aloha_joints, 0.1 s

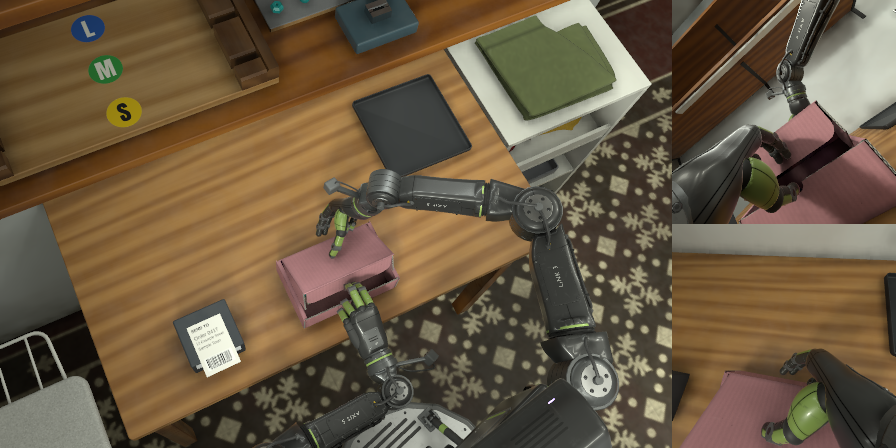R joints 97 34 -106 74 -74 57 -102, 588 -114 104, -26 65 -71, 74 -33 -58, 76, tips 17 2 124, 24 87 125, 5 100 126, -10 41 66, -22 39 59. L joints 57 17 -101 115 -42 -86 94, 458 -73 99, 80 -23 -55, -53 16 -84, 34, tips 15 -22 124, 24 -71 125, 6 -72 125, -10 -40 66, -21 -39 59. Torso joints 386. Base. Camera 241 292 1526, 24 -29 -93, -66 -75 6
[0.992, 0.291, -1.765, 2.001, -0.727, -1.508, 1.637, 0.36, 0.015, -0.022, 0.124, 0.024, -0.071, 0.125, 0.006, -0.072, 0.125, -0.010, -0.040, 0.066, -0.021, -0.039, 0.059, 1.684, 0.595, -1.855, 1.298, -1.299, 0.987, -1.786, 0.79, 0.017, 0.002, 0.124, 0.024, 0.087, 0.125, 0.005, 0.100, 0.126, -0.010, 0.041, 0.066, -0.022, 0.039, 0.059, 0.386, 0.000, 0.000, 0.000]

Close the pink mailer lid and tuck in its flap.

[0.983, 0.281, -1.775, 1.998, -0.699, -1.526, 1.637, 0.37, 0.015, -0.022, 0.125, 0.024, -0.074, 0.126, 0.006, -0.072, 0.125, -0.010, -0.041, 0.066, -0.021, -0.039, 0.059, 1.676, 0.599, -1.868, 1.320, -1.333, 0.963, -1.803, 0.59, 0.012, 0.006, 0.124, 0.024, 0.087, 0.125, 0.006, 0.088, 0.126, -0.010, 0.041, 0.066, -0.021, 0.039, 0.059, 0.386, 0.000, 0.000, 0.000]
